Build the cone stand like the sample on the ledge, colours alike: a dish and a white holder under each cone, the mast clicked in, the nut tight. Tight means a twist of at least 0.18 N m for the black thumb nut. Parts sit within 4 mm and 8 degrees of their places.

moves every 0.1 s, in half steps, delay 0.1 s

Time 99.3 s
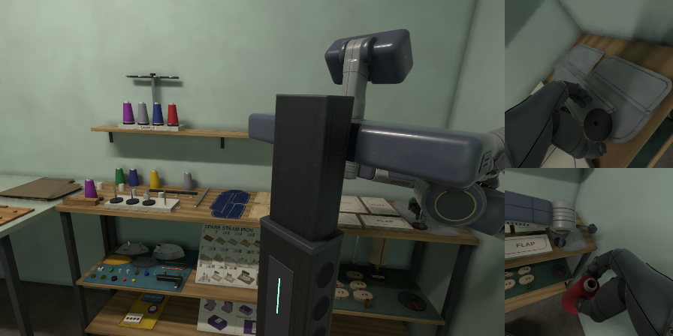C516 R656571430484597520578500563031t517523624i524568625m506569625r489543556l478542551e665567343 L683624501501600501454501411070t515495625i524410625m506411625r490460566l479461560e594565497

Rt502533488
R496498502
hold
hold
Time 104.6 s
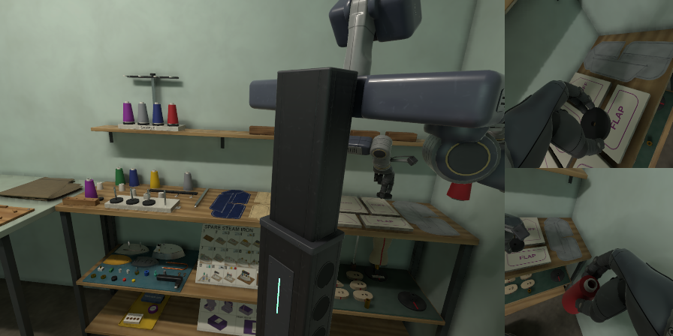C516 R656549430484597520578500563031t516522624i524568625m506569625r489543556l478542551e665545343 L638592500501600501436501423049t514490624i524427625m506426625r490457556l478458551e556545524

L404474495500514502500e406490519
L404474495498516502500e402488511
L404472497498514502500e398488503
L404472497498514500500e388486493
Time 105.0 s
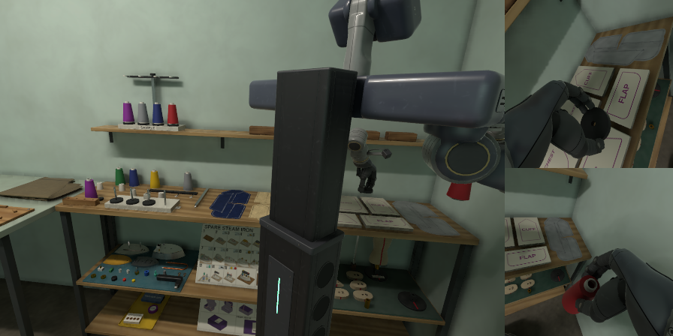C516 R656549431484597520578500563031t516522624i524568625m506569625r489543556l478542551e665545343 L615586499501600500427501432049t514490624i524427625m506426625r490457556l478458551e535543528

L412476495500514500500e390484487
L444486496500508502500
hold
L500498500
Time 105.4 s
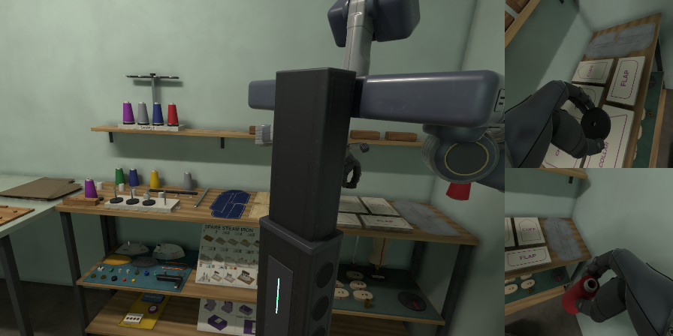C516 R656549431484597520578500563031t516522624i524568625m506569625r489543556l478542551e665545343 L600582499501600500422501437049t514490624i524427625m506426625r490457556l478458551e514540526

hold
hold
B497505505
B491514513
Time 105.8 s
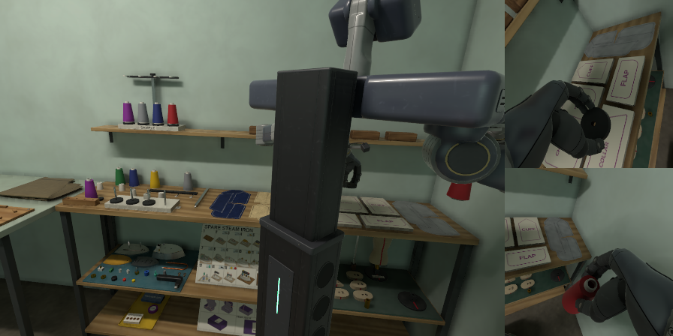C516 R656549431484597520578500563031t516522624i524568625m506569625r489543556l478542551e665545343 L601582499500600500422500437049t514490624i524427625m506426625r490457556l478458551e514540526

B484525522
Rt502533488 B477534529
B472542536
B468547542
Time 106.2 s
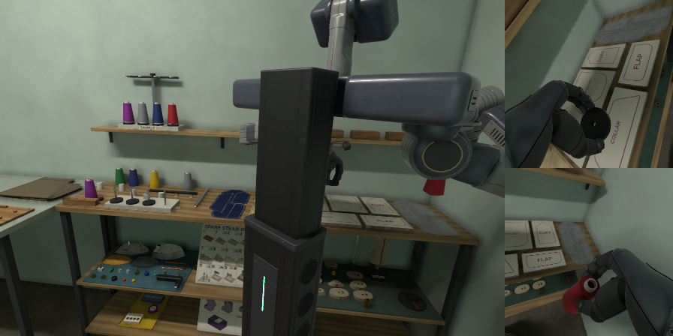C516 R640549442482597519573500568031t516522624i524568625m506569625r489543556l478542551e658544354 L580582506500600500427500432049t514490624i524427625m506426625r490457556l478458551e495540527

B466551546
B464552548
B463552548
B464551547
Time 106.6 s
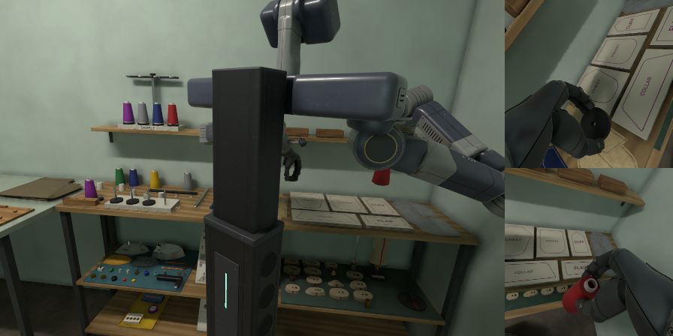C516 R611549460480597516564500577031t516522624i524568625m506569625r489543556l478542551e638545376 L544582516500600500436500423049t514490624i524427625m506426625r490457556l478458551e454540526

Lt502480498 B468548544
B472542538
B476535532
B482526524
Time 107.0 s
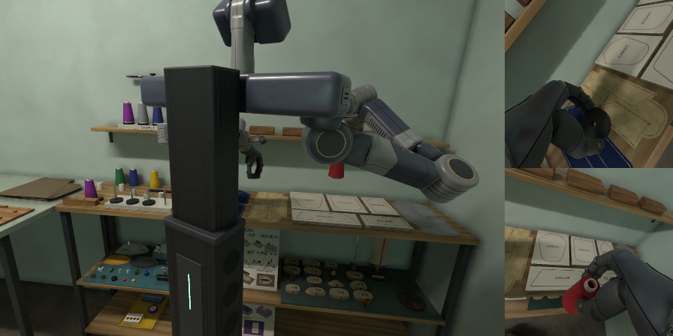C516 R574549475479597513552500585031t516522624i524568625m506569625r489543556l478542551e616545395 L499582521501600500448500415049t515490624i524427625m506426625r490457556l478458551e414540518

B489517516
B495508507
B499506505
B498514510
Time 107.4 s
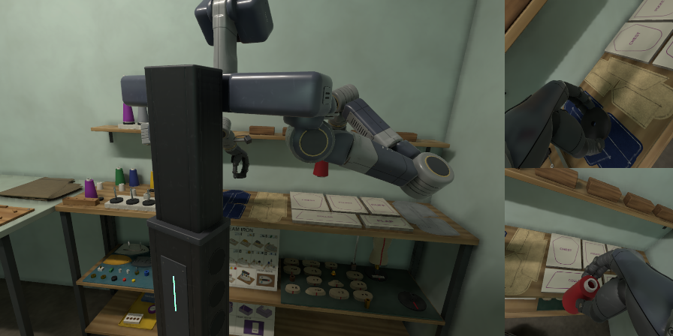C516 R565549478478597512549500587031t516522624i524568625m506569625r489543556l478542551e606545401 L488582521500600500451500413049t515490624i524427625m506426625r490457556l478458551e398540514

B496526519
B493538527
B491547534
B489554539
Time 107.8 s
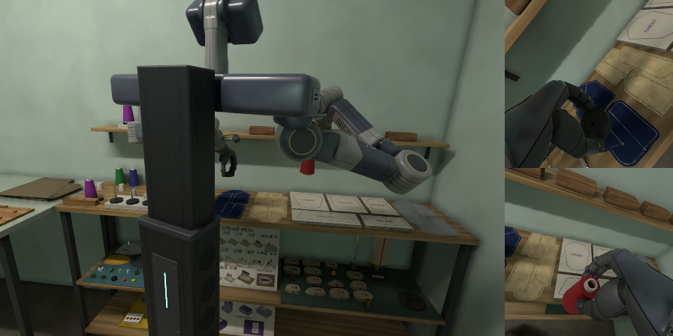C516 R554549486476597511544500590031t515522624i524568625m506569625r489543556l478542551e598544412 L474582525499600500456500410049t515490624i524427625m506426625r490457556l478458551e383540512

B488559543
B487562545
B487562546
B487560545
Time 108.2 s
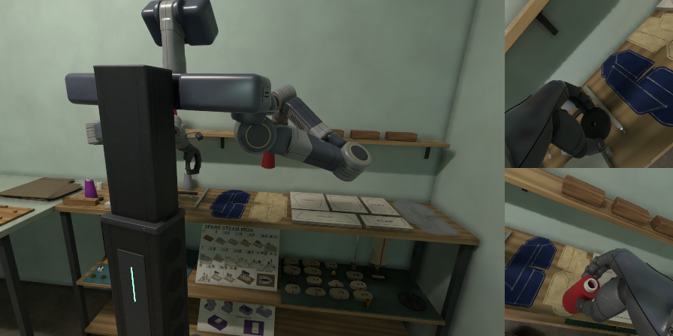C516 R512549504476597508531500595031t515522624i524568625m506569625r489543556l478542551e572545434 L428582531500600500470500405049t515490624i524427625m506426625r490457556l478458551e346540507

B488558543
B489553539
B491545533
B493536527
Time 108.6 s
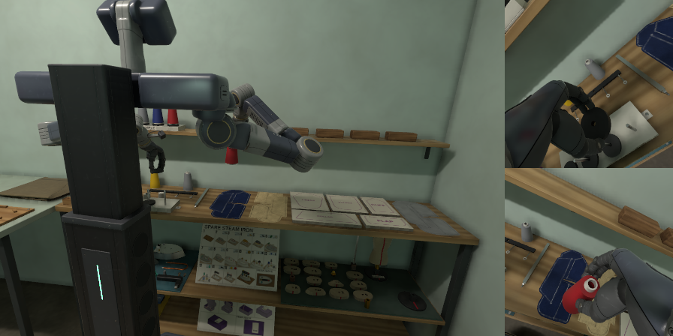C516 R475549515475597504518500598031t515522624i524568625m506569625r489543556l478542551e543545453 L389582530501600500482500402049t515490624i524427625m506426625r490457556l478458551e310540496

B495526519
B497515511
B499507504
B500511500
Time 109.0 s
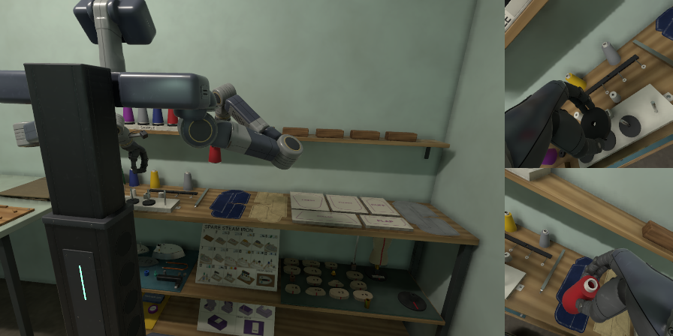C516 R461549518475597503513500599031t515522624i524568625m506569625r489543556l478542551e529545460 L374582529501600500487500401049t515490624i524427625m506426625r490457556l478458551e294540490

B499524499
B497539500
B496550500
B496556500
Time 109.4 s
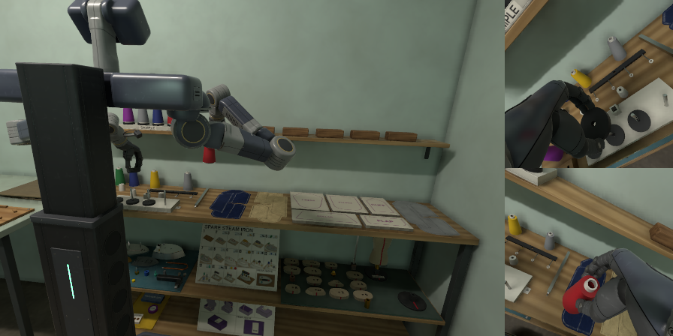C516 R455549518474596503514500599031t515522624i524568625m506569625r489543556l478542551e519544461 L367582530499600500487500401049t515490624i524427625m506426625r490457556l478458551e284540490

B496557500
B496552500
B496543500
B497530500
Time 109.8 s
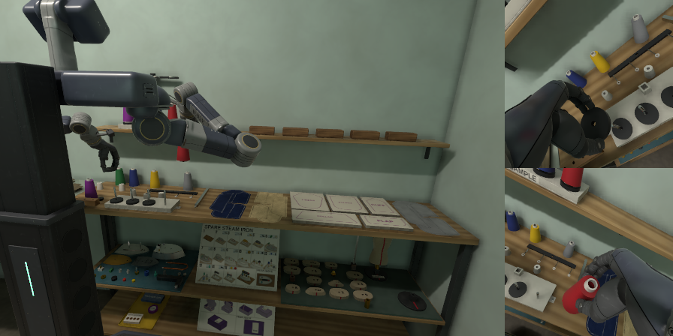C516 R424549520475597503514500599031t515522624i524568625m506569625r489543556l478542551e495545463 L337582531501600500487500401049t515490624i524427625m506426625r490457556l478458551e259540491

B499516500
hold
hold
hold
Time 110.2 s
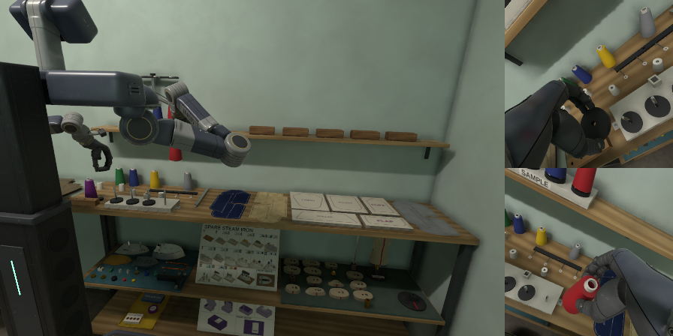C516 R419549520475597503514500599031t515522624i524568625m506569625r489543556l478542551e486545463 L332582532500600500487500401049t515490624i524427625m506426625r490457556l478458551e251540493

hold
hold
Li500508499
Rt504533489m499483493
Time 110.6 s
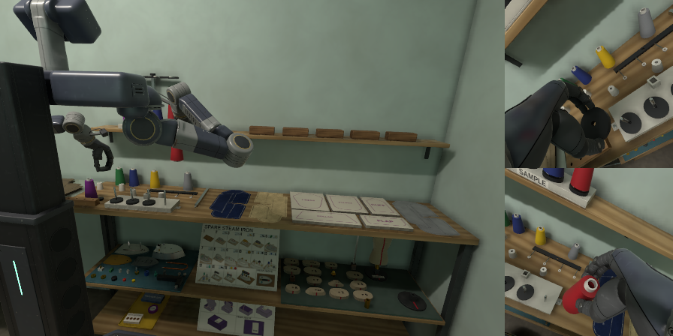C516 R420549520475597503514500599031t515522624i524568625m506569625r489543556l478542551e487545463 L333582532500600500487500401049t515490624i524427625m506426625r490457556l478458551e251540492

hold
hold
L516482496500504500500
L536468496500508500500
